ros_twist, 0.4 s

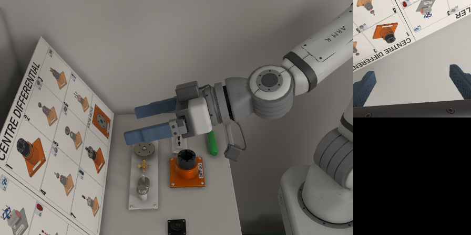R 508 142 321, 97 5 -24, 4 93 36, 110. Base. Camera 437 675 794, 1 -76 -65, -100 0 -2

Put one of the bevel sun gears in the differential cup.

twist: {linear: {x: 0.000, y: 0.000, z: -0.038}, angular: {x: 0.00, y: 0.00, z: 0.00}}
gripper: {position: 0.110}
cmd_vel: {linear: {x: 0.000, y: 0.000}, angular: {z: 0.000}}
